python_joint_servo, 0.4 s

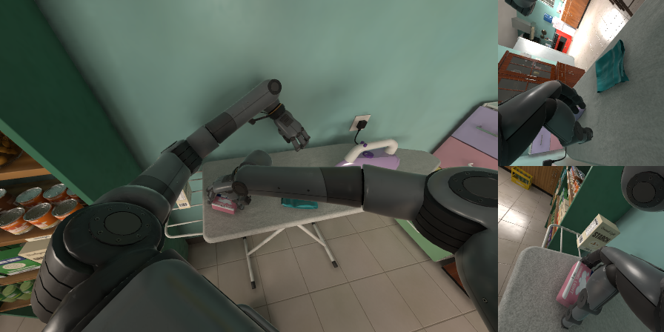R joints 97 6 -92 88 101 -34 -10, 358 300 901, 0 0 -100, -27 96 0, 96, tips 17 -13 122, 29 105 124, 6 107 125, -18 107 121. L joints 52 47 -24 78 98 -84 -93, 676 195 1006, 45 -20 -87, 38 92 -1, 40, tips 17 -19 124, 26 -75 125, 6 -75 125, -15 -75 121. Torso joints 643. Camera 119 45 1402, 61 40 -69, 55 -84 0
right.servo_j([1.699, 0.106, -1.602, 1.543, 1.758, -0.585, -0.178])
right.gripper.move(0.096)
right.move_thumb(0.017, -0.013, 0.122)
right.move_index(0.029, 0.105, 0.124)
right.move_middle(0.006, 0.107, 0.125)
right.move_ring(-0.018, 0.107, 0.121)
left.servo_j([0.900, 0.819, -0.413, 1.369, 1.705, -1.458, -1.631])
left.gripper.move(0.040)
left.move_thumb(0.017, -0.019, 0.124)
left.move_index(0.026, -0.075, 0.125)
left.move_middle(0.006, -0.075, 0.125)
left.move_ring(-0.015, -0.075, 0.121)
torso.move(0.643)

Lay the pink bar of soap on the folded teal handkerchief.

right.servo_j([1.700, 0.108, -1.604, 1.547, 1.756, -0.582, -0.174])
right.gripper.move(0.080)
right.move_thumb(0.017, -0.002, 0.124)
right.move_index(0.028, 0.100, 0.125)
right.move_middle(0.006, 0.094, 0.125)
right.move_ring(-0.017, 0.094, 0.121)
